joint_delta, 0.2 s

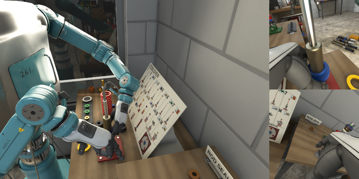R joints 17 17 -5 134 17 -102 23, 439 -220 920, 0 14 -99, 100 -4 0, 72, tips 15 -12 123, 16 105 124, 6 44 74. L joints 60 23 -79 79 99 -52 -19, 404 -16 805, -49 -19 -85, -38 93 1, 45, tips 16 -6 125, 15 -88 125, 6 -43 73. Torso joints 302. Base. Camera 573 -535 1329, -10 85 -51, 99 12 0

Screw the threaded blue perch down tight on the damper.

R500500500499499500500499t500500500i500500500m500500500 L493545476577433595638498t499498500i500504500m500500500 B500500500
